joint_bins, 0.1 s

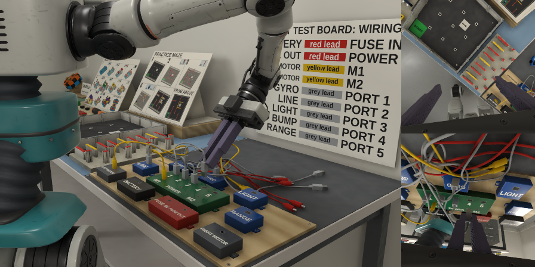R joints 49 114 -85 111 -56 89 -144, 92 -428 94, -47 53 -71, -75 -66 1, 13. L joints 121 1 -95 69 -59 97 -111, 439 -43 330, 0 0 -100, 0 -100 0, 128. Torso joints 337. Base. Camera -709 -447 364, 97 4 -25, 4 -100 0

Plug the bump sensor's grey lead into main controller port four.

128 128 128 128 128 128 128 0 128 128 128 128 128 128 128 255 128 128 128 128
